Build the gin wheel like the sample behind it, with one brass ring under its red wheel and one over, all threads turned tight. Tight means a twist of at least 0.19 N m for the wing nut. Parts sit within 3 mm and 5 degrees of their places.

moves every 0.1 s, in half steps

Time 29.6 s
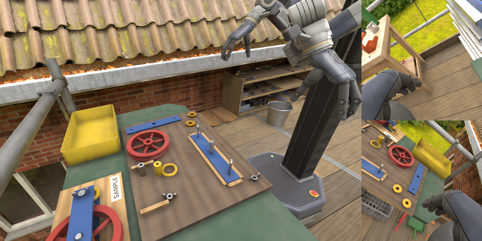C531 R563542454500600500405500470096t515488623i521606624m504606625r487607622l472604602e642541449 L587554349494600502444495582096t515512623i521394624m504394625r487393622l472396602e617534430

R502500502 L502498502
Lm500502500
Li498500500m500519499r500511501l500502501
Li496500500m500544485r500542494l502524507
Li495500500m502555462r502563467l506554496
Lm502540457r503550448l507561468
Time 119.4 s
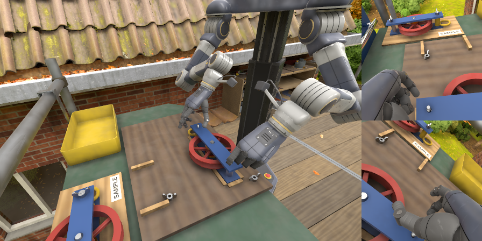C531 R512590393505600501410505456046t575566596i521636604m503618625r484590622l472561601e503572467 L537589341479590538578492562036t515488612i515418613m506457574r490460566l478461560e633569371

Rt486536477i506507493l487560486
Rt489514491i502500501m500506495l497524485
Rt496494507i494478518m499480512r500494504l499505495
Rt493478514i491445530m499432515r502451516l502480512
Rt481465514i492420522m501404482r506412493l511439511
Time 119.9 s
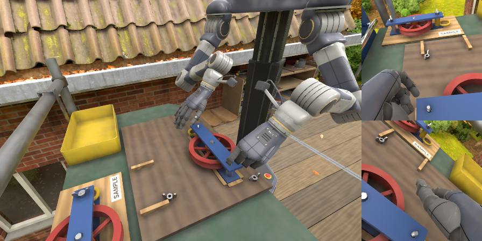C531 R512590393505600501410505456010t559593582i520617619m503619623r483622615l460615592e503572467 L537589341479590538578492562036t515488612i515418613m506457574r490460566l478461560e633569371

Rt469458502i497435507m503424456r506419460l517424482
Rt471465493i501464498m502466458r503456447l514445462
Rt480477493i501489498l509481462
Ri500497499m500498493
Rt496495498i500496499m500500495
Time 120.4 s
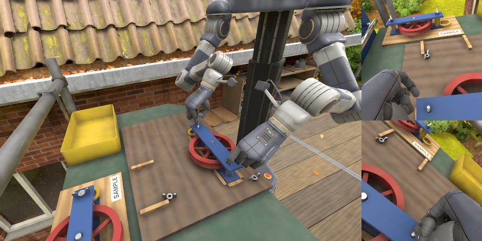C531 R512590393505600501410505456000t524547582i517554626m506544579r490541568l477539563e503572467 L537589341479590538578492562036t515488612i515418613m506457574r490460566l478461560e633569371

R499488506t498498499i500496499e489490495 L504502502500494498500t501493494i501508494
R495466513500500502500i500495499 L510506503498480496500t502488494i501511494
R487456532498496504500i501495498 L517506504496470496500i501510496
R477460563495490507500i500498499 L519508504494468497500t502490498i501509499e513518525
R467470586493488511500 L519508504494466497500t502492500i501505500
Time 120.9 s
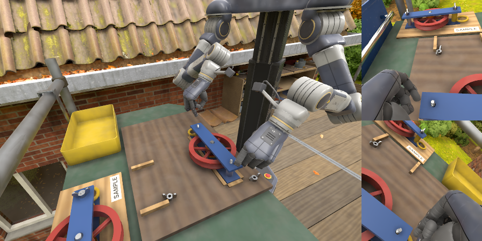C531 R510583397502600500411502454000t521545580i517547624m506544575r490540567l477539560e499571472 L539590340475591532567492574019t516477607i517429608m506457574r490460566l478461560e636573376

R464474592493488511500 L517508504496466496500t501494500i501505500
R464476590495488511500e501514600 L517508504496466496500t500496500i500505500
R465478586495488511500e507508604 L519510504495466494500t499504499i500504499l500500499
R470486574495490511500e519508599 L518510502495466494500t500495497i502511495m500500498r500500498l501499498
R478498553497494506500e525506580 L518508502494466497500t500499500i500501500m500499500r499500500l501500500
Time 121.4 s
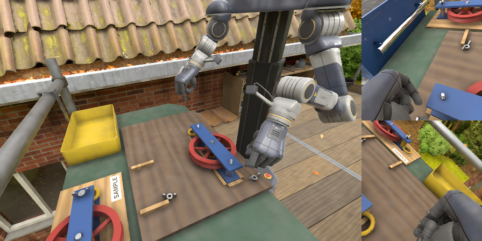C531 R500577421492599493418490444000t521545580i517548624m506544575r490540567l477539560e502575500 L544593340470594519539494592010t517472606i518437607m506457574r490460566l478461559e636578384

R487506532498498504500 L518508502496466496500r500500501l500500501
R495504513 L518510502497466494500t501500500i500499501m500500501r500500501l500500501
L516510502497466492500t500499501i500499501
L516510502497466494500
L516510502497466494500e486502500
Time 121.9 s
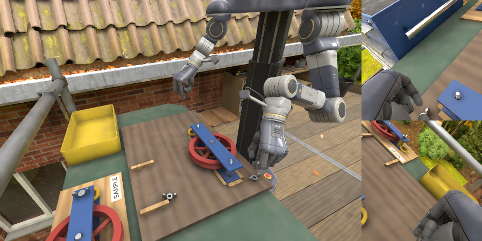C531 R497577427490599492419487443000t521545580i517548624m506544575r490540567l477539560e504576506 L549596340470595504503497600005t518468607i518439608m506457574r490460566l479461560e632582389

L518508502497466494500e485498494
L518510502497466494500
L516514502497466494500
L514522502499470494500
L510530501499478494500
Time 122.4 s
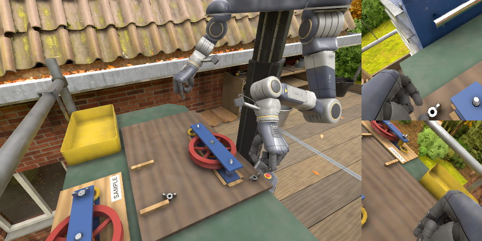C531 R497577427490599492419487443000t521545580i517548624m506544575r490540567l477539560e504576506 L554600340476597493471499596005t517468607i518438608m506457574r490460566l479461560e628582389

L508526501500486496500
L504512502
hold
hold
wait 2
R500500502 L502500500
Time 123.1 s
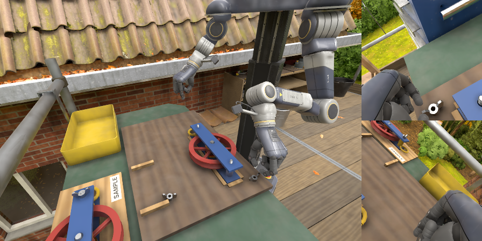C531 R497577427490599492419487443000t521545580i517548624m506544575r490540567l477539560e504576506 L554604340478597492466500594005t517468607i518438608m506457574r490460566l479461560e627582390

L502500498
hold
hold
hold
R500498504 L502512500
L504526498500500502500
